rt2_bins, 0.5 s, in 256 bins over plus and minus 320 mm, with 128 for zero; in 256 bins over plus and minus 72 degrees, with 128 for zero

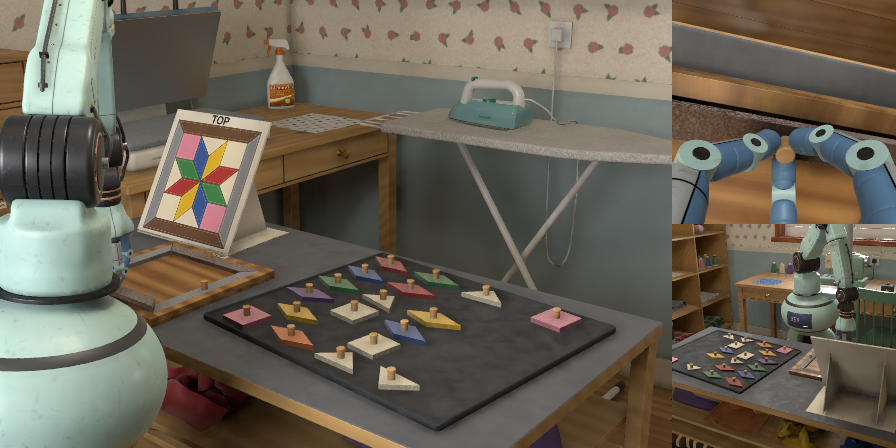R 273 323 824, -1 0 -100, 31 95 0, 8, tips 0 -11 146, 11 6 146, -10 5 146. Base. Camera -631 -1018 1413, 72 63 -30, 65 -76 -2

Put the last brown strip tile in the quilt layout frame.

0 127 128 123 128 127 128 255 128 128 128 128 128 128 128 128 128 128 128 128
